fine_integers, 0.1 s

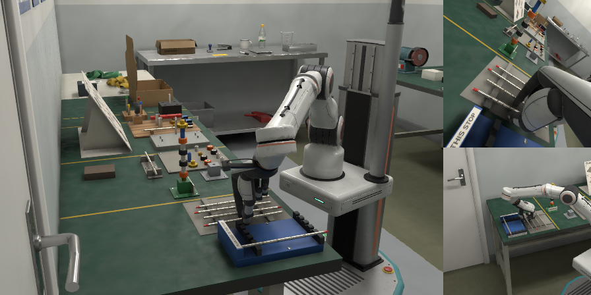R 619 224 26, 0 -3 -100, -33 -94 2, 2, tips 22 49 176, 22 84 178, 9 61 106, -14 57 94, -30 55 85. Base. Camera 1304 1077 600, -55 -77 -33, -81 58 0
61875,22375,2605,30713,-5247,77,213,2157,4919,17642,2249,8383,17824,854,6142,10566,-1426,5681,9362,-3011,5519,8460,0,0,0

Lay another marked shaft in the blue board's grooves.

61877,22384,2611,30718,-5244,75,0,2157,5219,17642,2299,7983,17824,833,6147,10495,-1436,5673,9359,-2965,5523,8469,4,22,0
